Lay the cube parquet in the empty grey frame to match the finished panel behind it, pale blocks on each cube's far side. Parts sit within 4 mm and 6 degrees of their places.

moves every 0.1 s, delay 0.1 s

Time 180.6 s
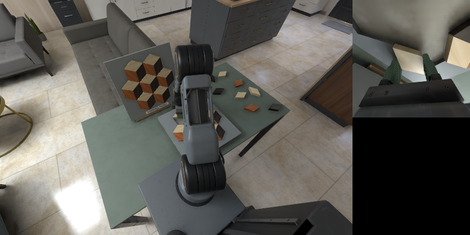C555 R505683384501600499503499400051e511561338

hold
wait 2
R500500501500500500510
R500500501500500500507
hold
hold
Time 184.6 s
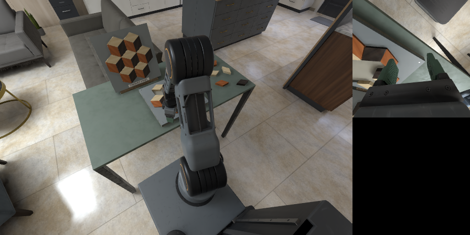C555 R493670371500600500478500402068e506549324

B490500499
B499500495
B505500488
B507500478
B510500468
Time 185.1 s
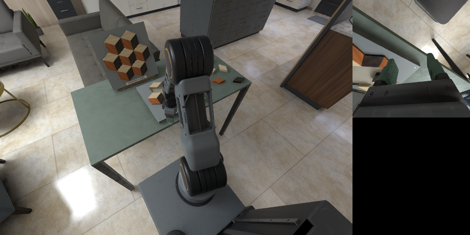C555 R493670371500600500478500402068e506549325

R501500500 B512500459
B515499450
B517499443
B520499436
R500500501 B522499431
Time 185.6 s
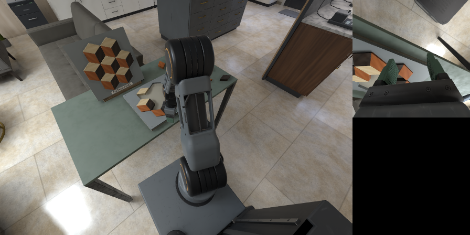C555 R494670371500600500478500402068e506549325

B523498425
R501500500 B524498420
R501500500500501500500 B525498417
B526498417
B526498414
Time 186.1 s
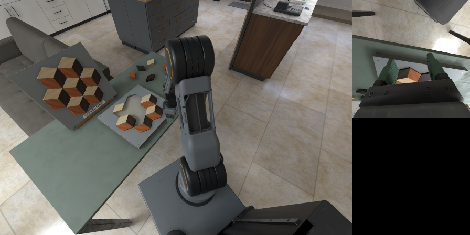C555 R494670371500600500477500403068e506549325

B526498413
B526498416
B526498418
B524498422
B522498426
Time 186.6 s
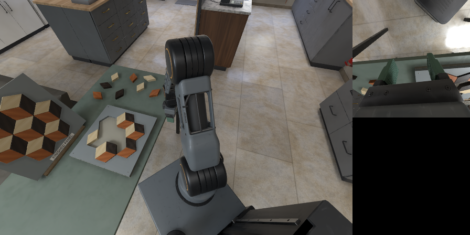C555 R494670371500600500477500403068e507549326

B521498432
B519498439
B517499447
B515499454
B512499462
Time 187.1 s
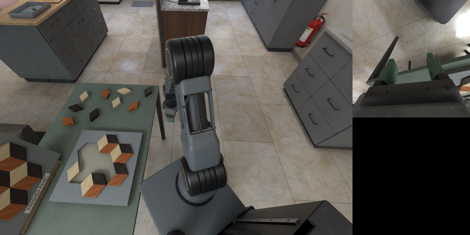C555 R494670371500600500477500403068e507549325

R499500499 B509499470
B506499480
R499500499500499500500 B503499490
B504499500
B512500512
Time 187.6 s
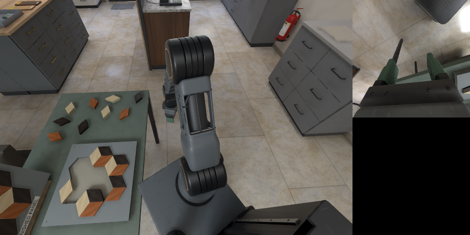C555 R493670371500600500478500402068e506549325

B524500526
R498500502 B536501541
R498500501 B547502554
B556503563
B563504569
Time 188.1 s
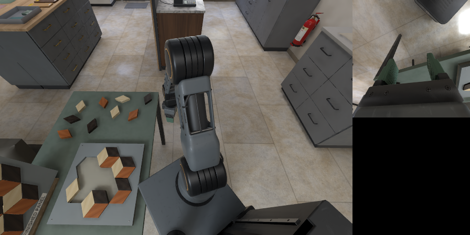C555 R493669371500600500478500402068e502549327

B566505572
B568505574
B567505572
R499500500 B564505568
B559504563
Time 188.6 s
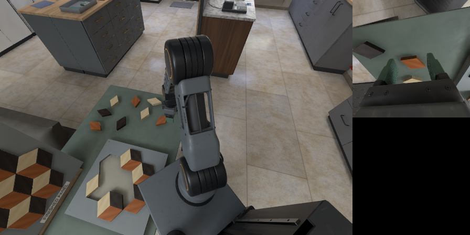C555 R493670370500600500478500402068e506549324

B551504552
B542503541
B530502529
R502500499 B517501515
hold
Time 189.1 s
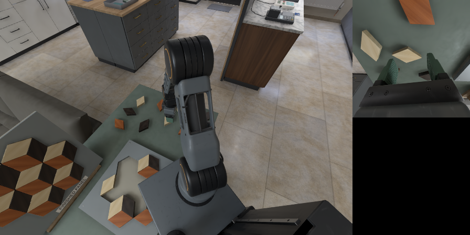C555 R493670370500600500478500402068e506549324

R502499499
hold
hold
hold
hold
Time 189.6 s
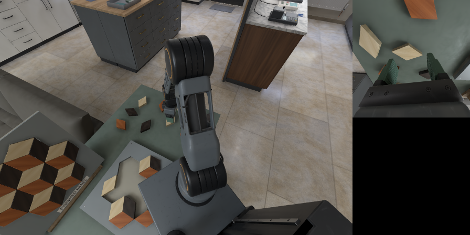C555 R493670370500600500478500402068e506549324

R495501500 B500500500
R488502500
R473503499500501500500
R459505498
R448507497500501500500
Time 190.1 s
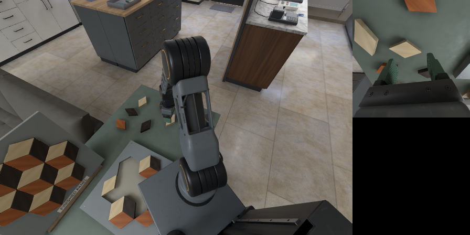C555 R483671370500600500477500403068e500551325

R444508498500501500500
R443508498500502500500
R443509498
R442510498500501501500
R443510498500501501500
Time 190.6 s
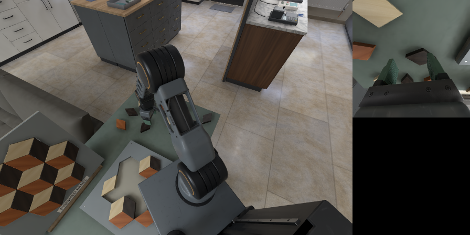C555 R457675369501600500475500403068e485559326

R442510498500502501500
R443510497
R444509498
R448508498500501500500
R459507499
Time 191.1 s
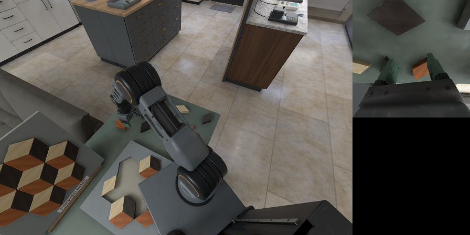C555 R428680368501600500473500404068e470572325

R470506499500501501500
R482504500
R491503500
hold
R499500500
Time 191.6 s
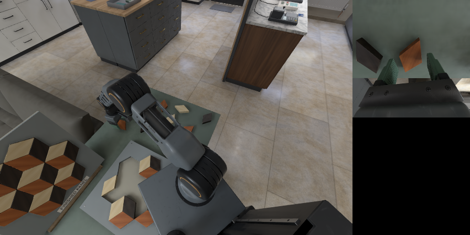C555 R416683367500600500472500404068e465578325

hold
hold
hold
R500505501
R500510501
R500511501
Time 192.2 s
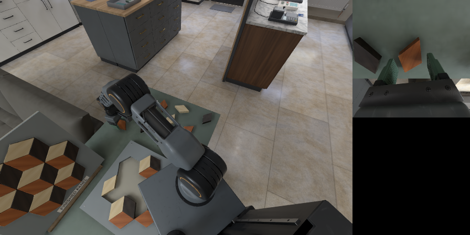C555 R416685368500600500472500404068e465579326

R500507501
hold
R500501500
hold
hold
R500500500500500500480
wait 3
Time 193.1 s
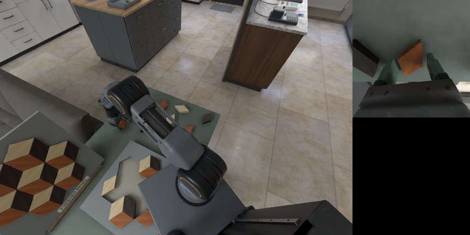C555 R416687368500600500472500404067e464581326

hold
hold
hold
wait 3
R501493500
R501485499
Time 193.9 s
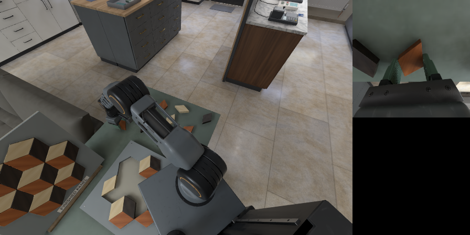C555 R416686368500600500472500404051e464580326

R502476493500499500500
R505473484500496500500
R509475471500492500500
R512481459500489500500
R513489450500487499500
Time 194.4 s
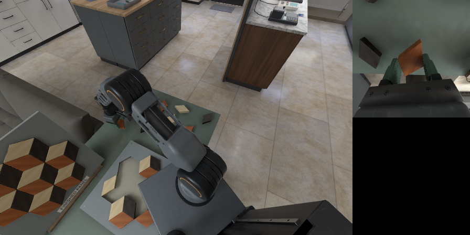C555 R419674357500600500481500402051e468566318

R513496448500487499500
R513500447499487500500
R513500447499486500500
R512500447500486500500
R510500447500486500500
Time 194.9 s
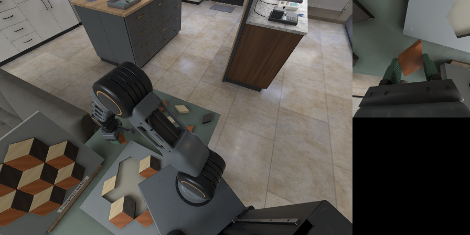C555 R425673332500600500503500400051e471555305

R509500446500486500500
R508499446499486500500
R507500446499487500500
R506500446499487499500
R504501446500487500500
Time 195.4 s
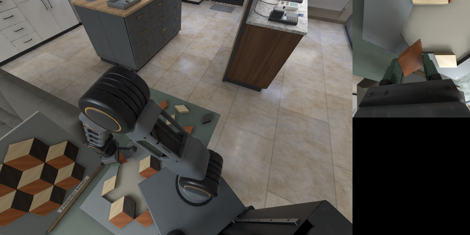C555 R430673304500600500527500404051e472550291

R502502446500486500500
R500505448499487500500
R499507451499488500500
R498507461499490500500
R497506471500492500500
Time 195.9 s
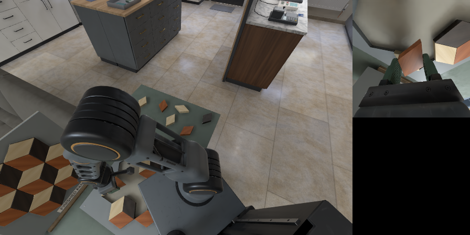C555 R431675278500600501549500413051e471550277

R497505482
R498504491500498500500
R499502497
hold
hold
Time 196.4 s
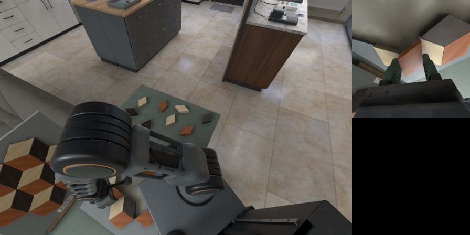C555 R430677271500600501554500416051e469552274

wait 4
R500502501
R500505501
R500507501
R500506501
R500506500
